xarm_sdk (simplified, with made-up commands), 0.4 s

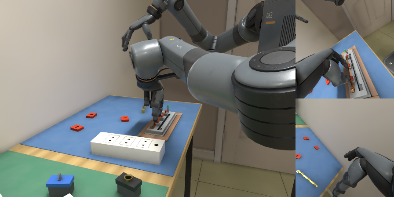R 531 -288 229, 0 0 -100, 100 0 0, 96, tips 17 -13 122, 29 106 123, 6 107 125, -18 107 121. L 451 -25 42, 0 0 -100, 7 100 0, 11, tips 17 -27 124, 25 -66 124, 6 -44 75, -13 -40 66. Base. Camera 425 622 296, 8 -95 -30, -100 -8 -1
right.set_servo_cartesian([531.2, -288.3, 229.4, 179.9, 0.0, 90.0])
right.set_gripper_position(850)
right.move_thumb(16.8, -12.7, 121.9)
right.move_index(29.1, 106.0, 123.5)
right.move_middle(5.6, 107.0, 124.6)
right.move_ring(-18.0, 106.8, 121.1)
left.set_servo_cartesian([451.4, -24.6, 42.1, -179.8, 0.3, 176.2])
left.set_gripper_position(102)
left.move_thumb(17.0, -26.6, 123.5)
left.move_index(25.2, -65.7, 124.3)
left.move_middle(5.6, -43.5, 74.8)
left.move_ring(-13.1, -40.0, 66.1)
base.move(0.0, 0.0, 0.0)

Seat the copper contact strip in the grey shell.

right.set_servo_cartesian([533.3, -288.6, 228.1, 180.0, 0.0, 90.0])
left.set_servo_cartesian([451.9, -24.1, 33.0, -179.6, -0.1, 176.2])
left.set_gripper_position(1)
left.move_thumb(17.0, -35.7, 121.5)
left.move_index(24.8, -58.5, 122.5)
left.move_middle(5.6, -43.6, 70.1)
left.move_ring(-13.1, -40.0, 63.1)
